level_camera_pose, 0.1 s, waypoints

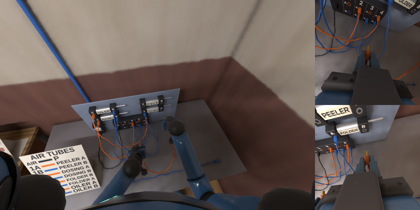R 60 687 413, -14 77 63, 98 0 21, 16. L -105 741 265, 1 75 66, 96 -21 21, 16. Base. Camera 1722, 0 78 63, 100 0 0
R515672353486577563598500521016 L474685316501575566596479521016 B500500500

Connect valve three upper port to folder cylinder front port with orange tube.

R513681357486577563598501521000 L472696324501575566595479522000 B501500500
